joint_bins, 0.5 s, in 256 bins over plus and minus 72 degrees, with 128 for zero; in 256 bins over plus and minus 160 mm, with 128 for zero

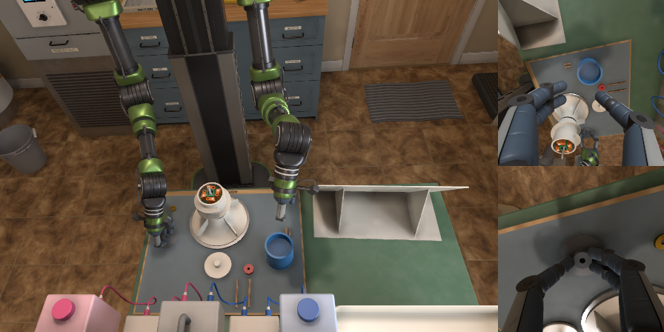R joints -13 2 78 -22 -44 -145, 522 -153 832, 0 0 -100, -98 20 0, 19, tips 0 -18 145, 12 18 146, -12 19 146. L joints 9 13 106 18 -83 155, 582 266 1084, 0 0 -100, 94 -33 0, 42, tips 0 30 145, 12 -29 147, -12 -29 147. Torso joints 788. Base. Camera 1101 234 1983, -60 -6 -80, 2 100 -9

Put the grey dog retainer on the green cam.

127 126 139 129 120 127 8 128 128 128 128 128 128 128 127 128 128 128 128 128 128 128 84 128 128 128 128 128 128 128 128 128 128 128 128 128
